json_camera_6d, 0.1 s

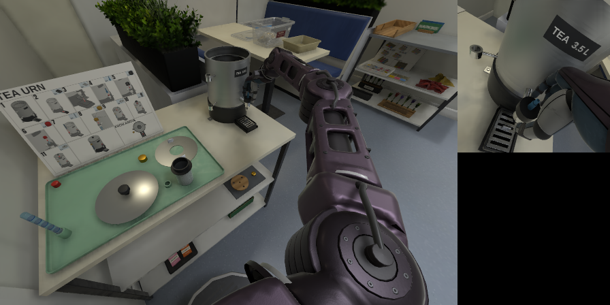R 82 -230 724, -16 72 67, -45 -66 60, 29, tips 13 10 104, 13 68 105, 5 36 63, -8 34 56, -18 33 50. Base. Head -37 48. Camera 528, 0 -67 -74
{"arm": {"position": [0.082, -0.230, 0.724], "rotation": [-0.879, 0.209, -0.429, -0.450, -0.660, 0.602], "gripper": 0.029, "thumb": [0.013, 0.010, 0.104], "index": [0.013, 0.068, 0.105], "middle": [0.005, 0.036, 0.063], "ring": [-0.008, 0.034, 0.056], "little": [-0.018, 0.033, 0.050]}, "base": [0.000, 0.000, 0.000], "head": [-0.649, 0.831]}

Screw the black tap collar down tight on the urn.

{"arm": {"position": [0.082, -0.230, 0.724], "rotation": [-0.879, 0.209, -0.429, -0.450, -0.660, 0.602], "gripper": 0.023, "thumb": [0.013, 0.016, 0.104], "index": [0.013, 0.063, 0.105], "middle": [0.005, 0.036, 0.063], "ring": [-0.008, 0.034, 0.056], "little": [-0.018, 0.033, 0.050]}, "base": [0.000, 0.000, 0.000], "head": [-0.647, 0.831]}
